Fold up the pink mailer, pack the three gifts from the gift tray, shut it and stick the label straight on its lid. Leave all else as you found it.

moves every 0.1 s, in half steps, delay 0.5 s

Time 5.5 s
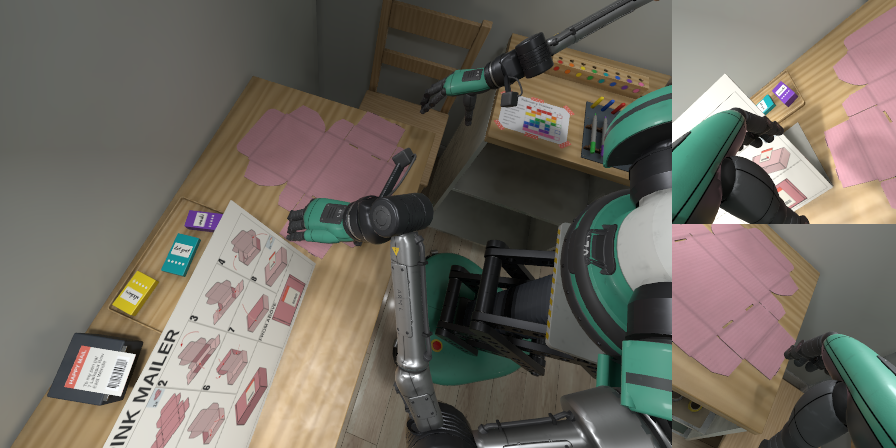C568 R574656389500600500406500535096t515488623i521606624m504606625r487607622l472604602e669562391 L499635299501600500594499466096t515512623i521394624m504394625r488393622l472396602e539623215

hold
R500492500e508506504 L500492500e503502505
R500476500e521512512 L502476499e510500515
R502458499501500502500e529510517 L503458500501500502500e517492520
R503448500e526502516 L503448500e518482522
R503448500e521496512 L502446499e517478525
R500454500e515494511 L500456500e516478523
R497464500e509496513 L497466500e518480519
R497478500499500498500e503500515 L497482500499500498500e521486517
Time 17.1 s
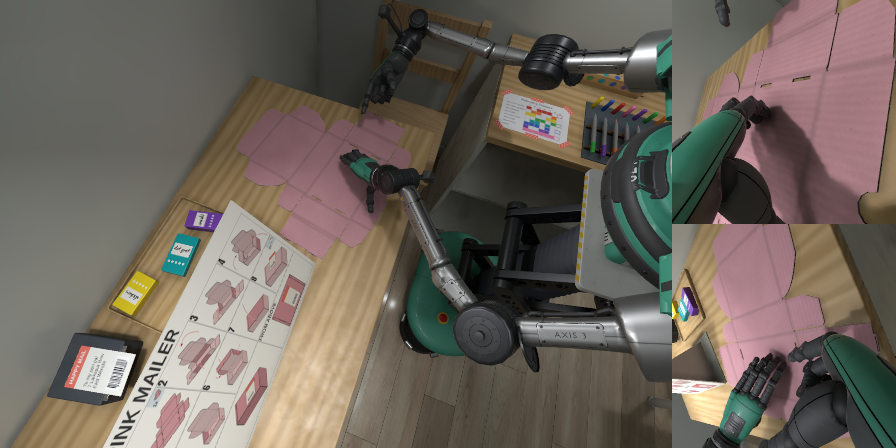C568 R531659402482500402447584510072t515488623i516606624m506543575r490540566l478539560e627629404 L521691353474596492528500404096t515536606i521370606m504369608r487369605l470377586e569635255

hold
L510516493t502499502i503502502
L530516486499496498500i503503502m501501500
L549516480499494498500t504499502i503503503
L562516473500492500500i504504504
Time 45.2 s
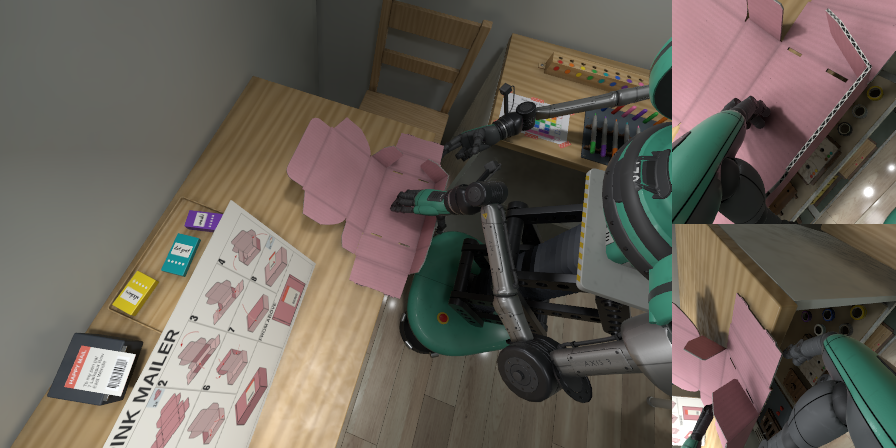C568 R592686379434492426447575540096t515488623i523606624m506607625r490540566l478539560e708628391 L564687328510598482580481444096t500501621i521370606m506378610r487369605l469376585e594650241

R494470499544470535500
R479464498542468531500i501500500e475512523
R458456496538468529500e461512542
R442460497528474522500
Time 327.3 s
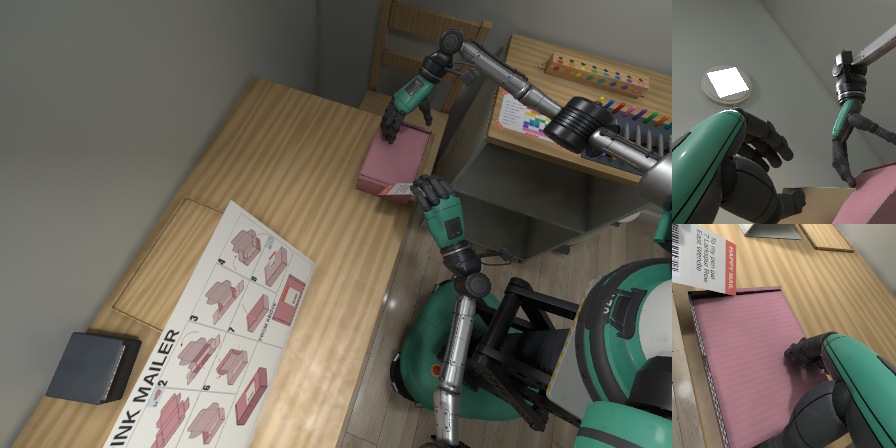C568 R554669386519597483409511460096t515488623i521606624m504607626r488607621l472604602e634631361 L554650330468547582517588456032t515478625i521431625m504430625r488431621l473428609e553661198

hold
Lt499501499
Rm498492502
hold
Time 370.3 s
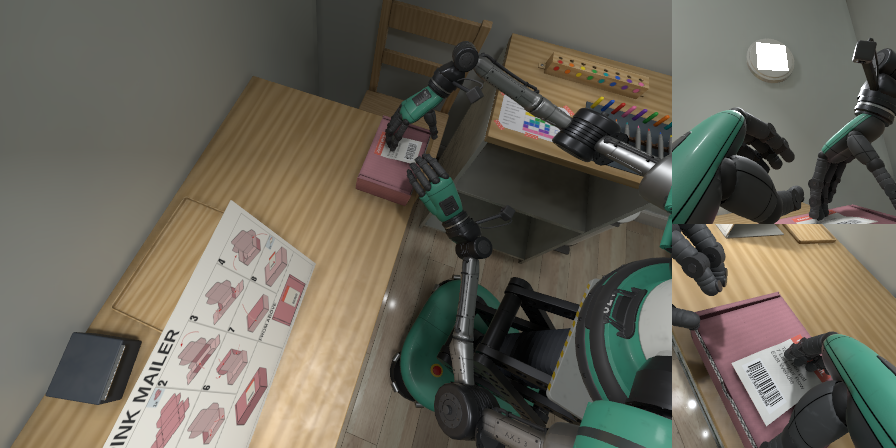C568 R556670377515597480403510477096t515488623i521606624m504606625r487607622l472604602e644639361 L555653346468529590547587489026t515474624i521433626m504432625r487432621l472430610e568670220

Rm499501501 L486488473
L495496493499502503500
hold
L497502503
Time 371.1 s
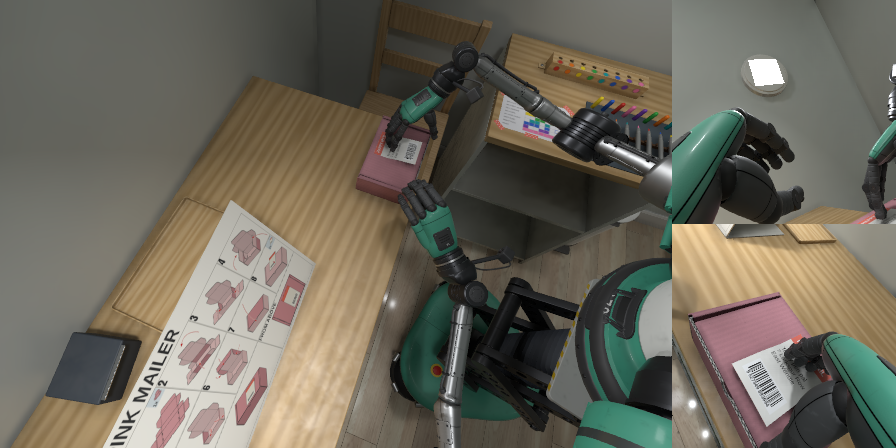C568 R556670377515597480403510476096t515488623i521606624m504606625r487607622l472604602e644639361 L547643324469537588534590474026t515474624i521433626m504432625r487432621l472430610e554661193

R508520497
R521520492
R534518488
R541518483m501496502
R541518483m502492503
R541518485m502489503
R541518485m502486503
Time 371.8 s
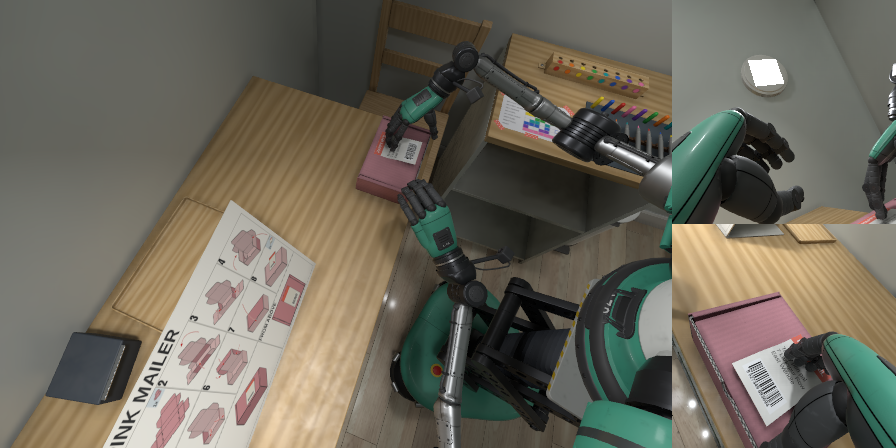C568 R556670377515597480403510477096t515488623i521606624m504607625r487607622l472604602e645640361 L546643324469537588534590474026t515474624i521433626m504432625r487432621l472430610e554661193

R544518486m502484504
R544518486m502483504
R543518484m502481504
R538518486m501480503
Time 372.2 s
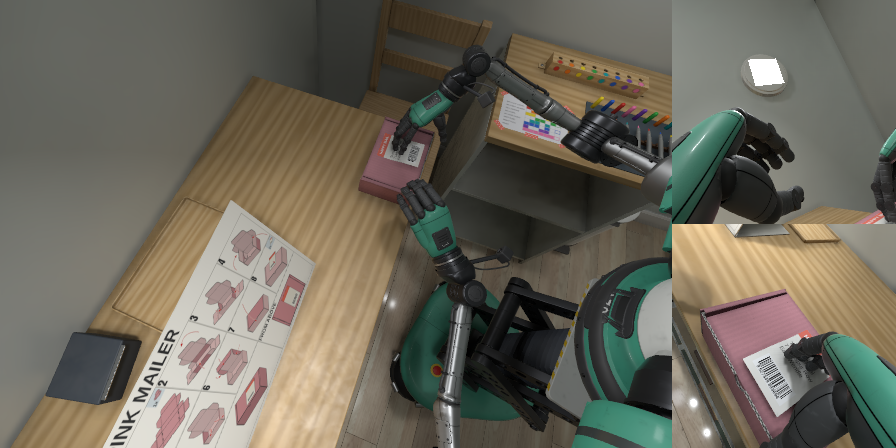C568 R562670375514597480403510477096t515488623i521606624m502616624r488608621l472604602e652642362 L546643324469537588534590474026t515474624i521433626m504432625r487432621l472430610e554661193

Rm501479503
R512518498m500479503r498500500
Rr498501500
Rm498485502
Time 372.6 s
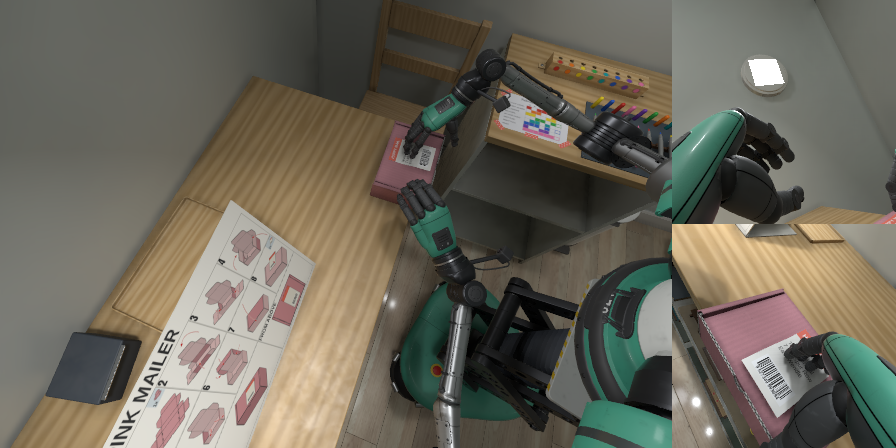C568 R570670372514597480403509477096t515488623i521606624m504614624r488607621l472604602e661643362 L546643324469537588534590474026t515474624i521433626m504432625r487432621l472430610e554661193

Rm498486502r498502500
Rm498488502r499502500
Rm498489502
Rm497489502r499502500
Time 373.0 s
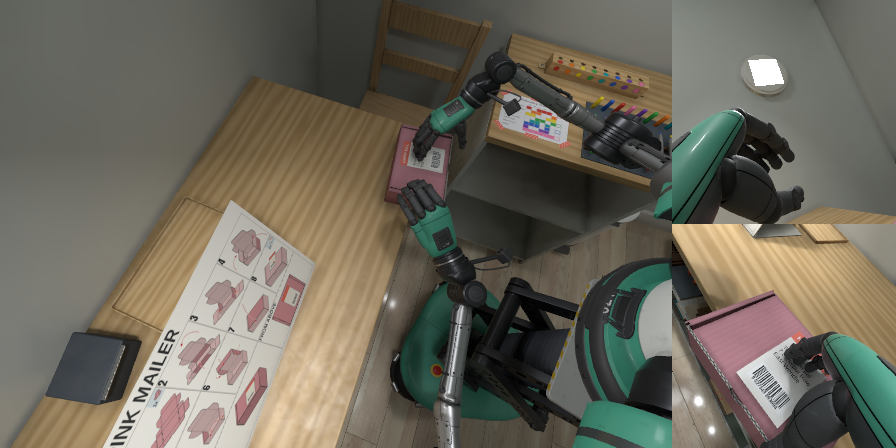C568 R574670370514597480403509476096t515488623i521606624m506606625r488605622l472604602e665643362 L546643324469536588534590474026t515474624i521433626m504432625r487432621l472430610e554661193

R506518500m497490502
Rm497491502
Rm497492502
Rm497493502
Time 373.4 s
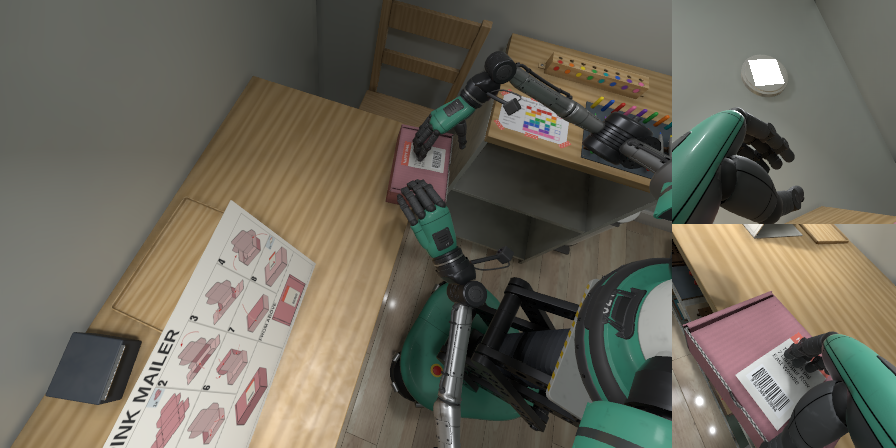C568 R574670370514597480403509476096t515488623i521606624m506603626r487606622l472604602e665643362 L546643324469537588534590474026t515474624i521433626m504432625r487432621l472430610e554661193

Rm497494501r501499500
hold
Rm497495501
Rm497496502
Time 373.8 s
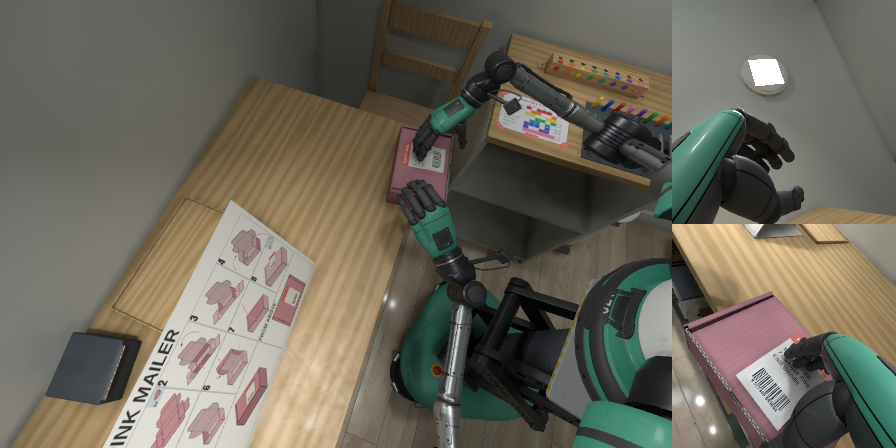C568 R574670370515597480403509476096t515488623i521606624m505603626r487608622l472604602e665643362 L546643324469537588534590474026t515474624i521433626m504432625r487432621l472430610e554661193

hold
Rm497497502
Rm497497502
Rm497498502
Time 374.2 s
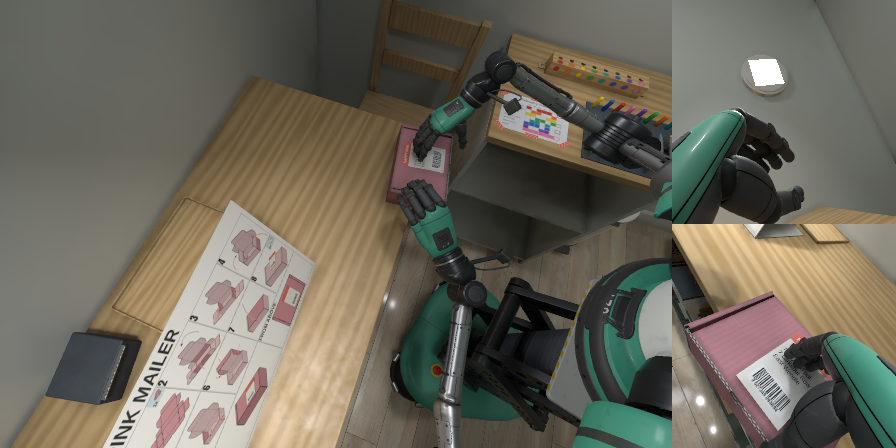C568 R574670370515597480403510476096t515488623i521606624m504603626r487607622l472604602e665643362 L546643324469536588534590474026t515474624i521433626m504432625r487432621l472430610e554661193

R505518502
Rm497499501
Rm496499501
R504518500m496499501
Rm496500501
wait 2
Rm497501501
hold
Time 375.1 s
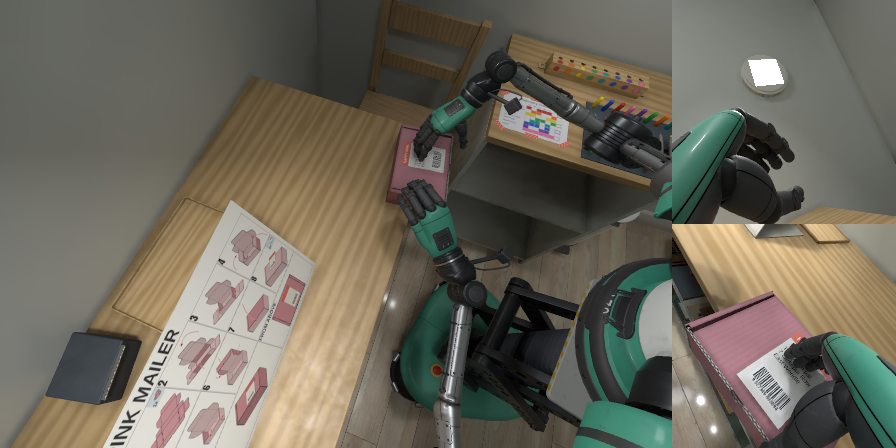C568 R574669370515597480403510476096t515488623i521606624m504604626r487607622l472604602e665642362 L546643324469536588534590474026t515474624i521433626m504432625r487432621l472430610e554661193

hold
Rm497502500
hold
Rm497502500
hold
Rm497502501
hold
Rm497502501
hold
hold
Rm497503501
hold
hold
Rm497503500
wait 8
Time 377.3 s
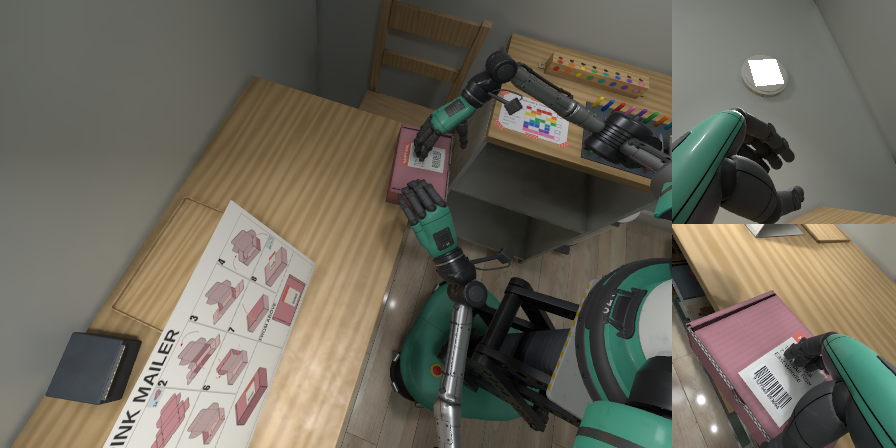C568 R574669370515597480403510476096t515488623i521606624m504606625r488607622l472604602e665642362 L546643324469536588534590474026t515474624i521433626m504432625r487432621l472430610e554661193

hold
hold
hold
Rm498503500
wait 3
Rm497504501
hold
hold
R498516501
R491516503
R486516507
R482516509
R479516508
R477516508m496507499
R479516508m495507499
R480516509m495508499
R482516509
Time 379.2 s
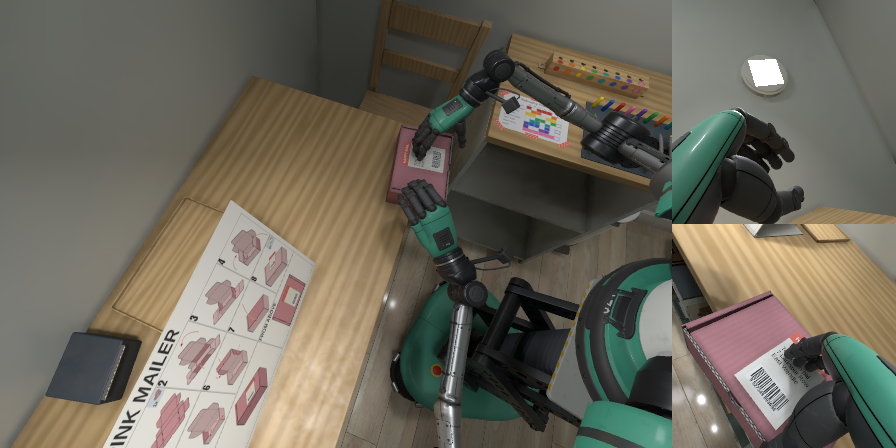C568 R573669371516597480404510476096t515488623i521606624m505604626r488607622l472604602e663642362 L546643324469536588534591474026t515474624i521433626m504432625r487432621l472430610e554661193

hold
Rm495507499
hold
hold
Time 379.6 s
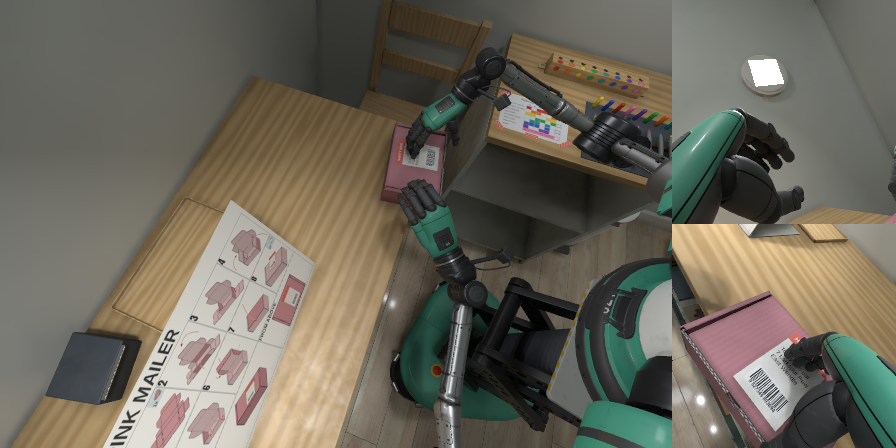C568 R569669372516597479404511476096t515488623i521606624m505605626r488607622l472604602e658642362 L546643324469536588534590474026t515474624i521433626m504432625r487432621l472430610e554661193

Rm497501500
Rm498500500r500499500
R500516500m498499501
Rm498498501
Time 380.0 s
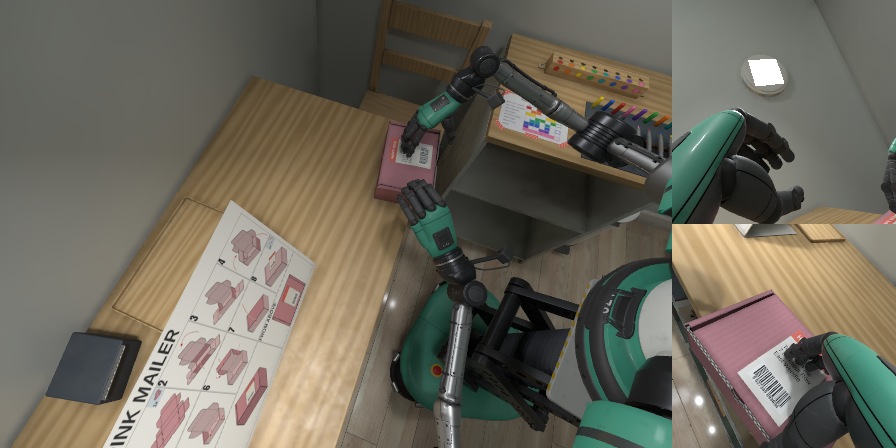C568 R566670373516597480404511476096t515488623i521606624m503610625r488607622l472604602e656642362 L546643324469537588534590474026t515474624i521433626m504432625r487432621l472430610e554661193

hold
Rm498498501
R503518501m499497501
Rm499496502
hold
Rm499495502
hold
Rm499494502r499500500
hold
Rm499493502
hold
Rm499492502
Rr499501500
Rm499491502
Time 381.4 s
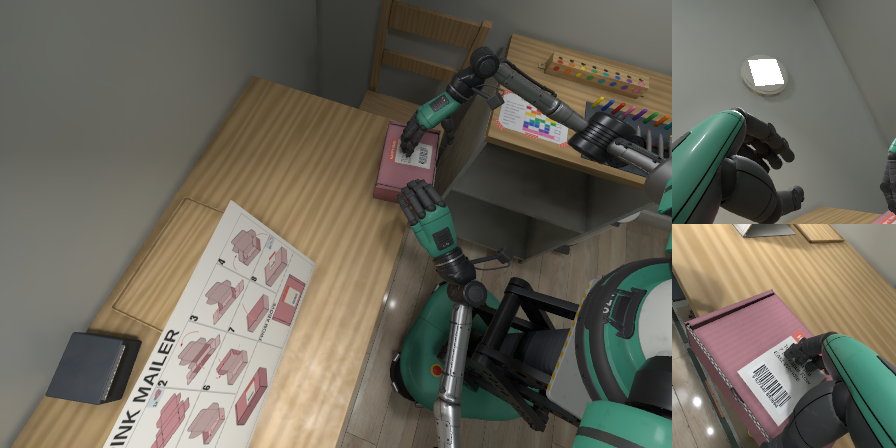C568 R566670373515597480403510476096t515488623i521606624m504609625r488606622l472604602e656642362 L546643324469537588534590474026t515474624i521433626m504432625r487432621l472430610e554661193

R498516501
R485518506m499490502r499501499
R474518512m499491502
R469518514r498502499
R466518517m496500501r498503500
R466518517m496504501
R467518514m495508501
R466518512m495510500
R464518513m495512500
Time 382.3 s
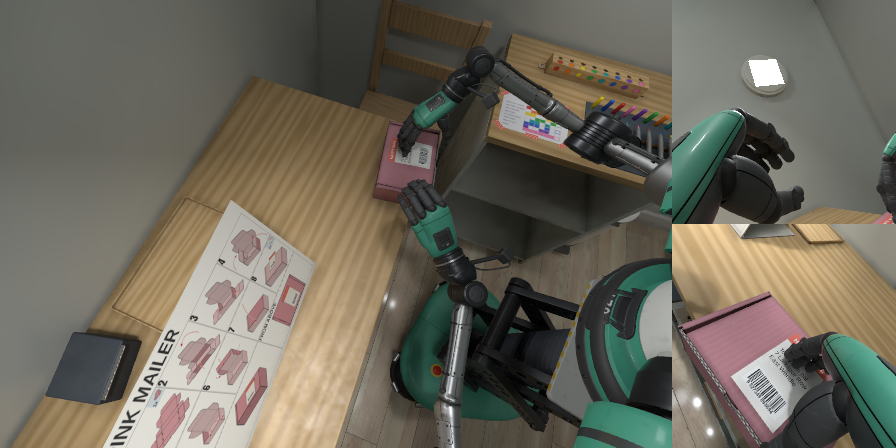C568 R563670374515597480404510475096t515488623i521606624m507600626r488605621l472604602e652642362 L547643324469536588534591475026t515474624i521433626m504432625r487432621l472430610e554661193

R464518513m495514499
R473518512m495516498
R486518507m495517498r501499500
Rm495516498
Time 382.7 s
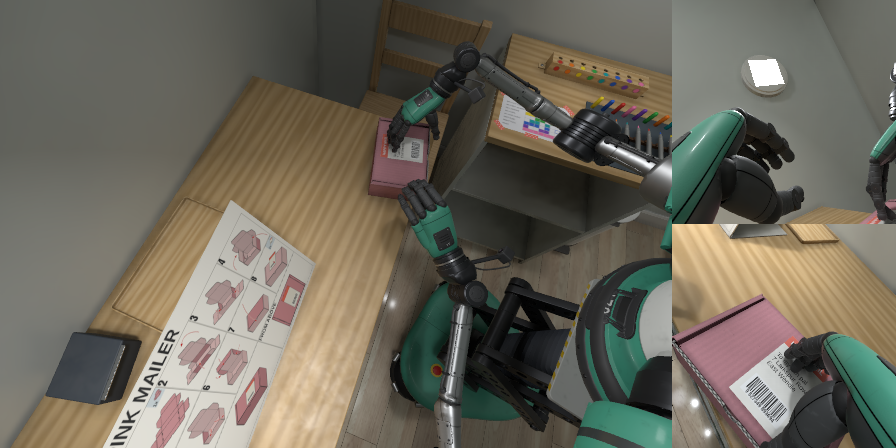C568 R556670377516597480404511476096t515488623i521606624m505596626r487607622l472604602e644640361 L547643324469536588534591474026t515474624i521433626m504432625r487432621l472430610e554661193

Rm496515498
hold
hold
Rm498506499
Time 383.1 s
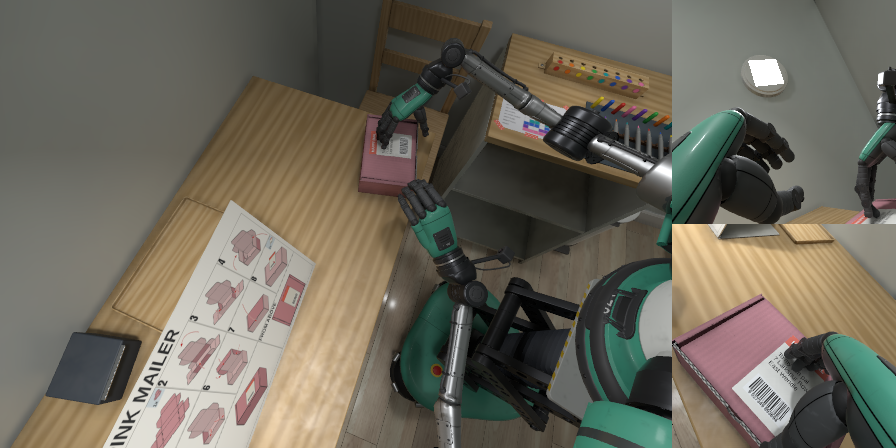C568 R549670380516597480404511476096t515488623i521606624m504600626r486608621l472604602e636636360 L546643324469536588534590474026t515474624i521433626m504432625r487432621l472430610e554661193

Rm499502500
Rm499500501
R500518500m500499501
Rm500497501r500499500
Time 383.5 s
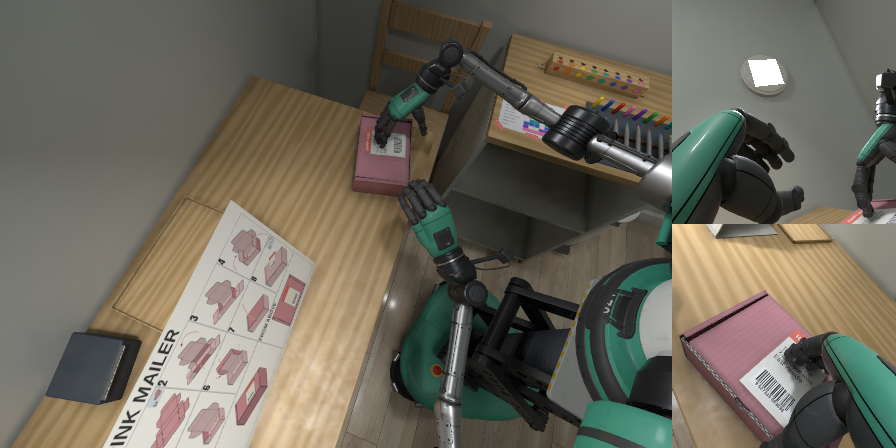C568 R549670380516597480404511476096t515488623i521606624m502610625r487607621l472604602e635636360 L547643324469536588534591474026t515474624i521433626m504432625r487432621l472430610e554661193

Rm500496501
Rm500495502
Rm500494502
Rm500493502r500500501
R504518499m500492502
Rm500491503
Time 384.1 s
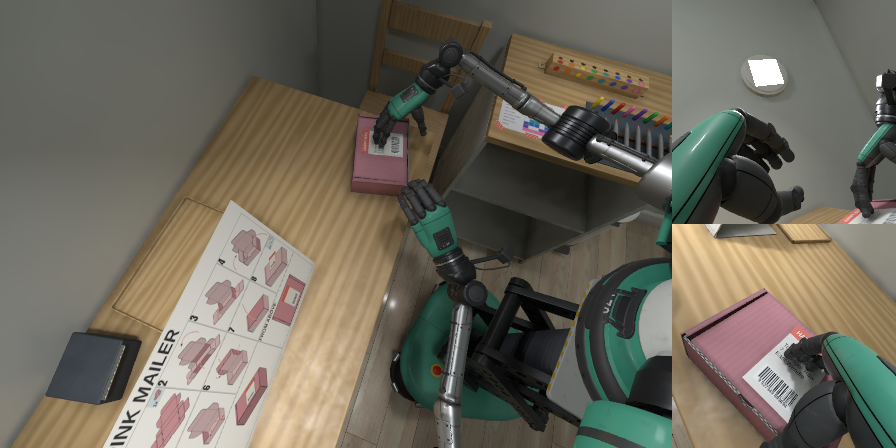C568 R549670380515597480403510476096t515488623i521606624m503613624r487607621l472604602e635636360 L546643324469536588534590474026t515474624i521433626m504432625r487432621l472430610e554661193

Rm500490503r499501500
Rm500489503
Rm500488502r499502500
Rm501487502
Rm501486502r499503499
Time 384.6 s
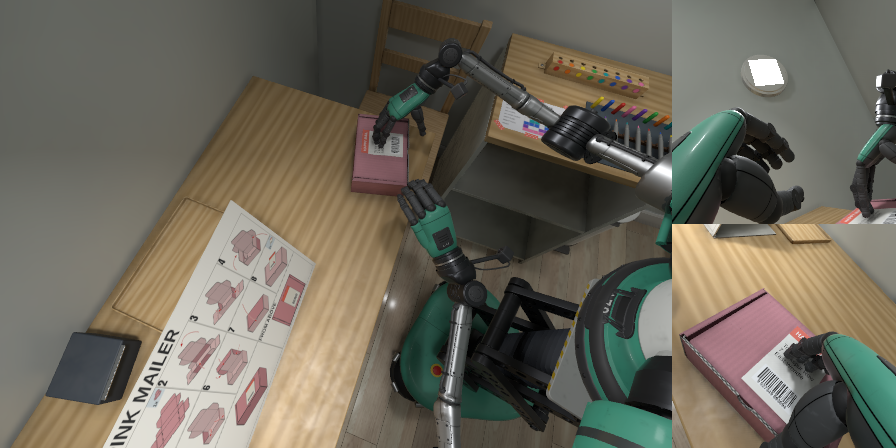C568 R548670380515597480403510476096t515488623i521606624m503612624r488606622l472604602e635636360 L546643324469537588534590474026t515474624i521433626m504432625r487432621l472430610e554661193

Rm500487502
hold
Rm500489502
Rm500489503r499504499
hold
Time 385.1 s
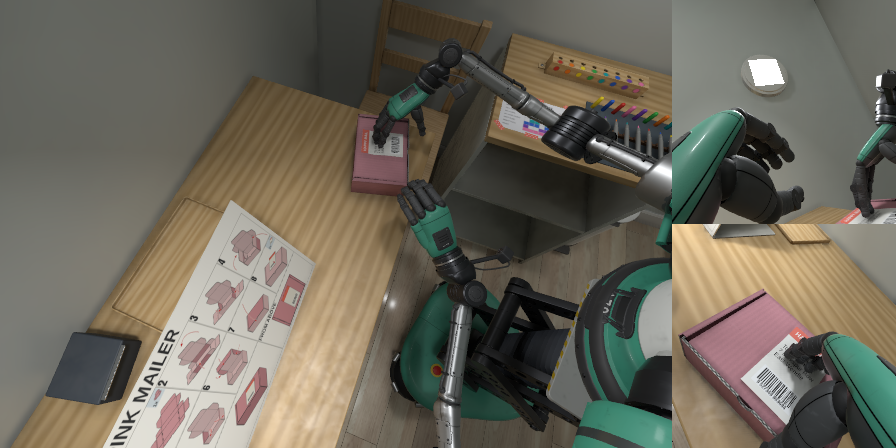C568 R548670380515597480403510477096t515488623i521606624m504610625r488605622l472604602e635636360 L546643324469537588534590474026t515474624i521433626m504432625r487432621l472430610e554661193

Rm499488503
Rr500500499
Rr500498500
Rm499490502
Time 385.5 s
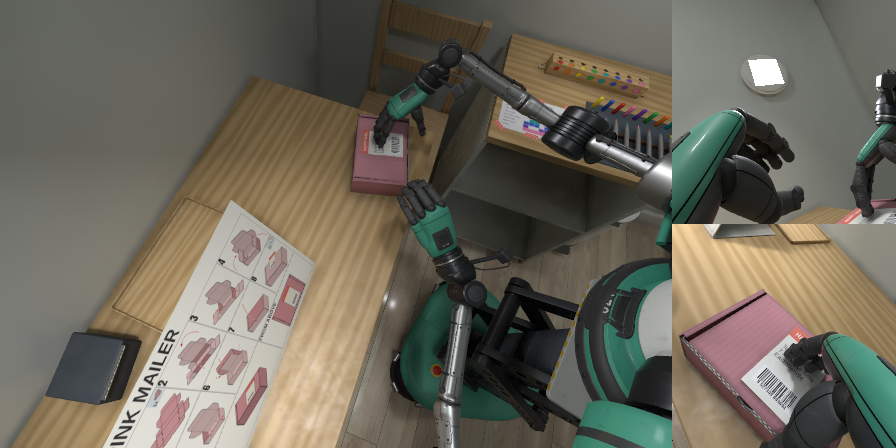C568 R548670380515597480403510477096t515488623i521606624m504607625r488605622l472604602e635636360 L546643324469537588534590474026t515474624i521433626m504432625r487432621l472430610e554661193

hold
hold
hold
hold
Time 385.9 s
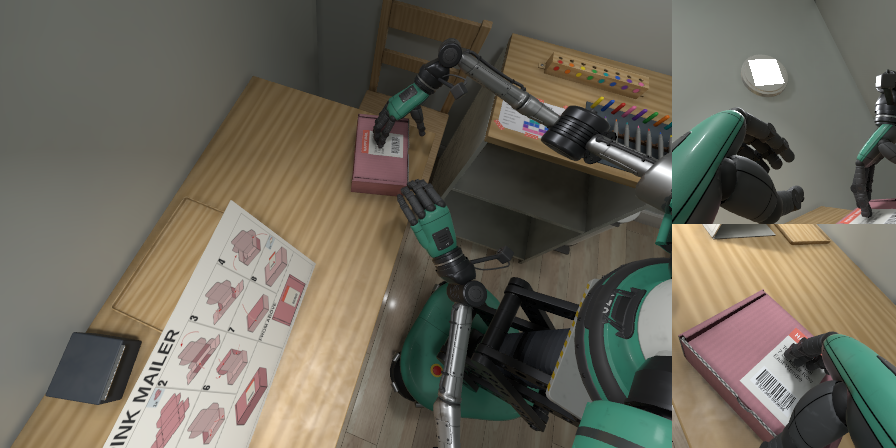C568 R548670380515597480403510476096t515488623i521606624m504606625r487608621l472604602e635636360 L546643324469537588534590474026t515474624i521433626m504432625r487432621l472430610e554661193

hold
Rm499491502
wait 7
Rm499492502
hold
hold
hold
hold
hold
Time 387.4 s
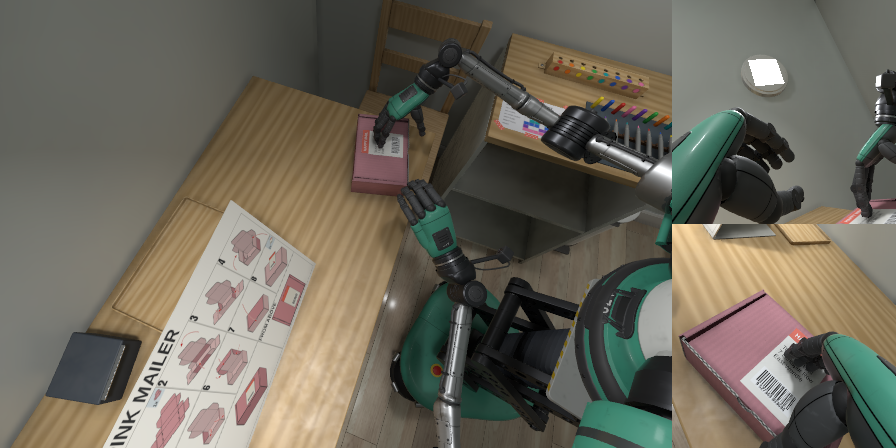C568 R548670380515597480403510476096t515488623i521606624m504606625r487607621l472604602e635636360 L546643324469537588534590474026t515474624i521433626m504432625r487432621l472430610e554661193

hold
hold
Rm499492502
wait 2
Rm499493502
R506518500
R501500497
R492478495
R471476490
R454490485m501503499
R464512488m501506498
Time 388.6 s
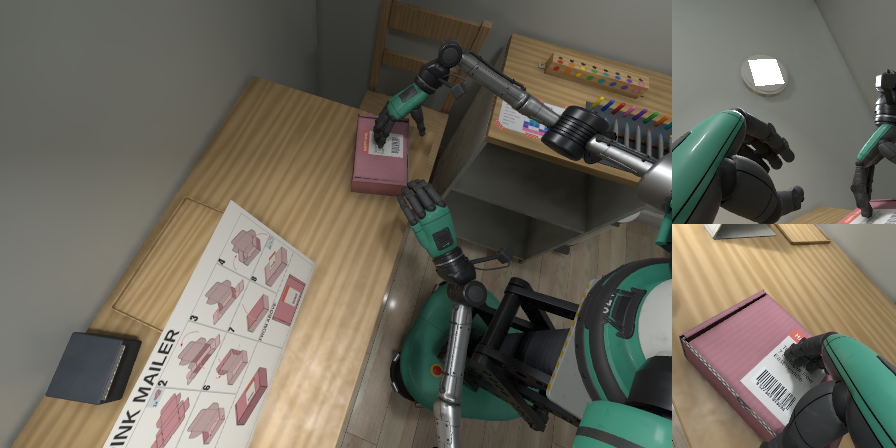C568 R548670380515597480403510476096t515488623i521606624m504606625r487607621l472604602e635636360 L546643324469537588534590474026t515474624i521433626m504432625r487432621l472430610e554661193

R483522494m501506498
R498518501
Rm500502500
hold
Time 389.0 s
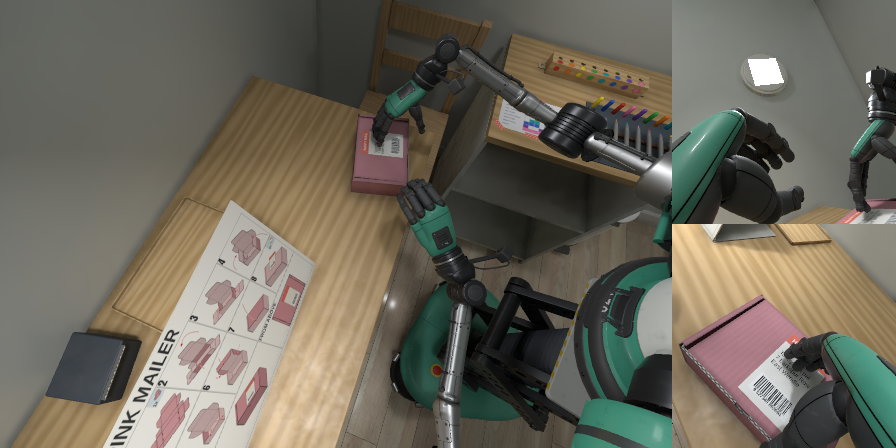C568 R546667379518596480404513476096t515488623i521606624m503599627r487607621l472604602e631634359 L546643325469537588534590474026t515474624i521433626m504432625r487432621l472430610e554661193

R500506500m499502500
hold
Rm499503500
hold
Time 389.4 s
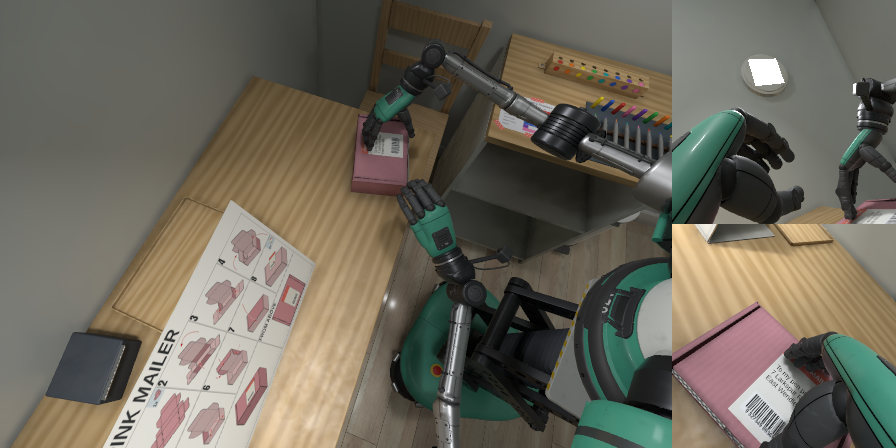C568 R540669378518596480404513476096t515488623i521606624m505605625r487607621l472604602e626632357 L546643324469537588534590474026t515474624i521433626m504432625r487432621l472430610e554661193

hold
R500510500m498504500
R500514500
R500516500
Rm498505500
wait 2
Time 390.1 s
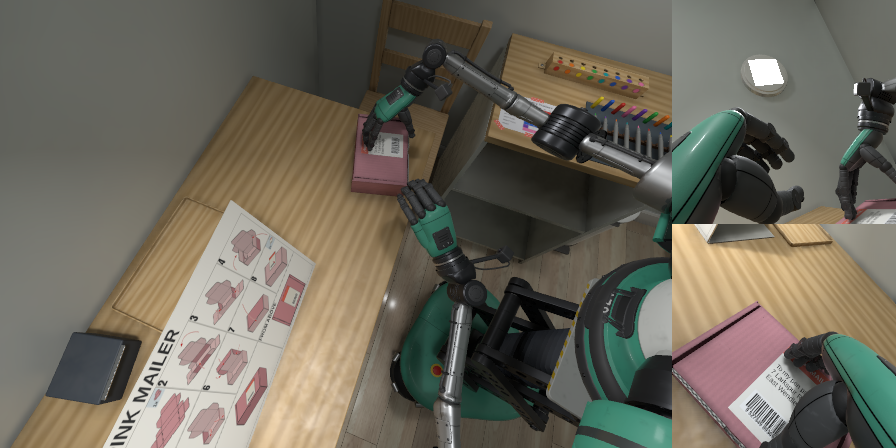C568 R541669378518596480404513476096t515488623i521606624m505605625r487607621l472604602e627633357 L546643324469537588534590474026t515474624i521433626m504432625r487432621l472430610e554661193

Rm498506500
Rm497506500
Rm497507500
hold
hold
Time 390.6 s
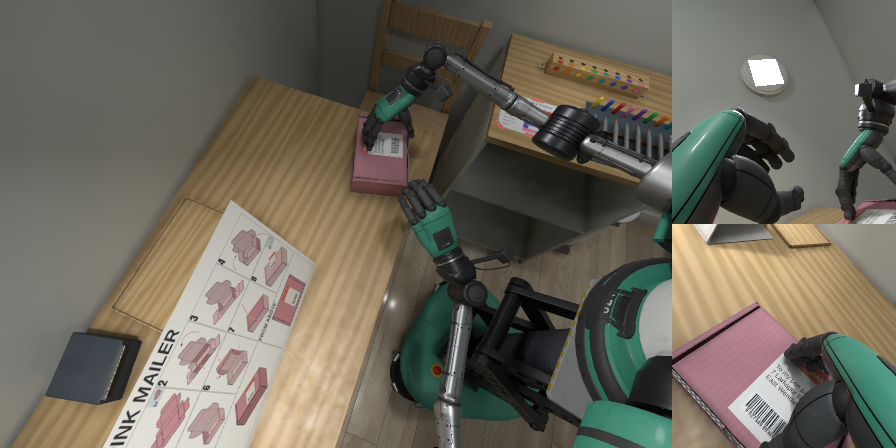C568 R540669378516597480404511476096t515488623i521606624m505605625r487607621l472604602e627633357 L546643324469537588534590474026t515474624i521433626m504432625r487432621l472430610e554661193

Rm497508499
hold
hold
Rm497509499
Rm496509499
hold
hold
R500516500m497509498
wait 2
R500514500
Rm498507500
R502510499r501500501
R508492499m498506500
R519472499m498505500
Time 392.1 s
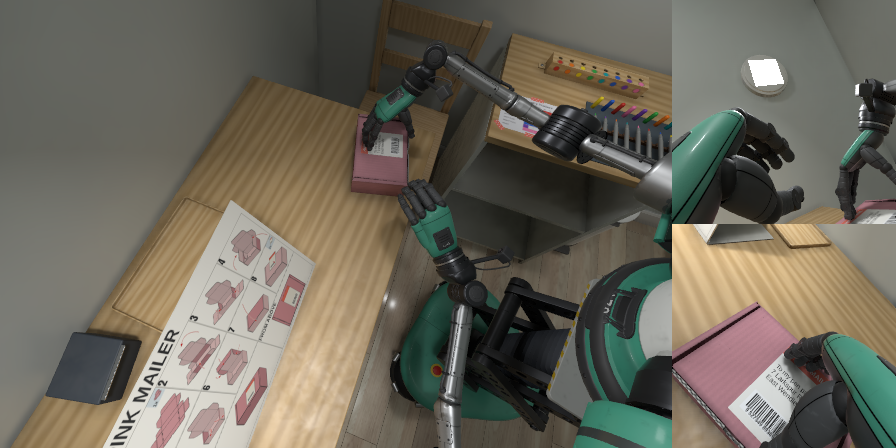C568 R540670378516597480404511476096t515488623i521606624m503607625r487607621l472604602e627633357 L546643324469537588534590474026t515474624i521433626m504432625r487432621l472430610e554661193

R541472502m500499500
R563486502m502494500r499500500
R569502502m502493500
R558510502
R535520502
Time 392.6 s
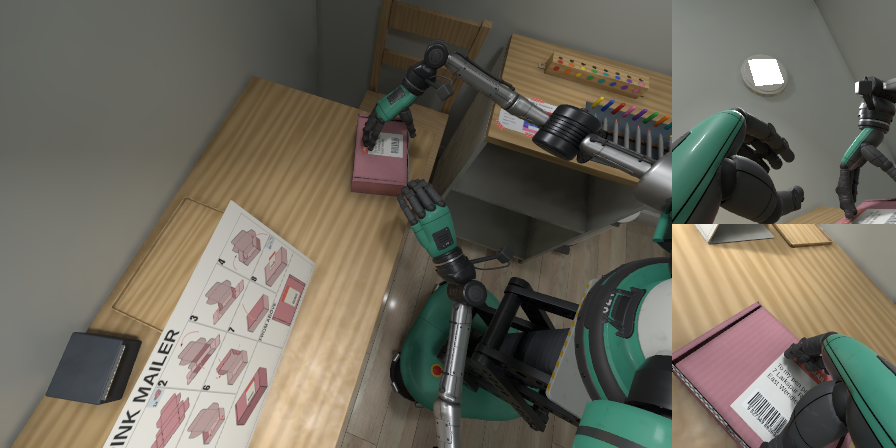C568 R541668378518596480404513476096t515488623i521606624m502613625r488607622l472604602e627633357 L546643324469537588534590474026t515474624i521433626m504432625r487432621l472430610e554661193

R511524502
R500516500
hold
hold
